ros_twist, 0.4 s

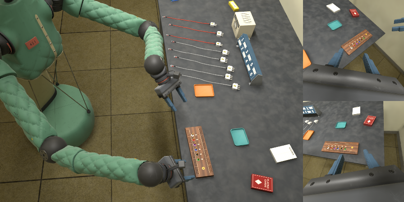R 1111 -252 955, 45 62 -65, 81 -59 0, 60. L 954 1 977, 72 -20 -66, -27 -96 0, 60. Camera 1191 -701 2075, -27 49 -83, 88 48 1

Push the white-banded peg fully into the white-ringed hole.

right_twist: {linear: {x: -0.004, y: 0.002, z: 0.007}, angular: {x: 0.00, y: 0.00, z: 0.00}}
right_gripper: {position: 0.060}
left_twist: {linear: {x: 0.000, y: 0.000, z: 0.000}, angular: {x: 0.00, y: 0.00, z: 0.00}}
left_gripper: {position: 0.060}
